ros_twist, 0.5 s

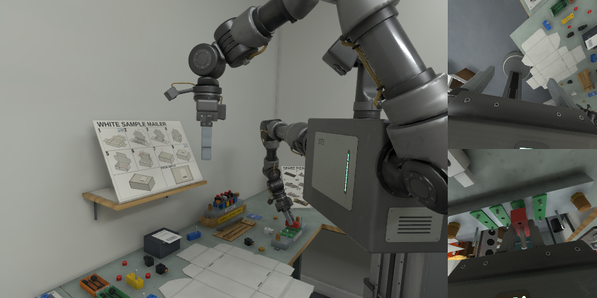R -8 -635 73, -38 32 -87, -64 -77 0, 25. L 457 9 522, 0 0 -100, 0 -100 0, 110. Camera 467 640 605, -8 -99 -12, -100 8 3

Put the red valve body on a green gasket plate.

right_twist: {linear: {x: 0.000, y: 0.000, z: -0.024}, angular: {x: 0.00, y: 0.00, z: 0.00}}
right_gripper: {position: 0.020}
left_twist: {linear: {x: 0.000, y: 0.000, z: 0.000}, angular: {x: 0.00, y: 0.00, z: 0.00}}
left_gripper: {position: 0.110}
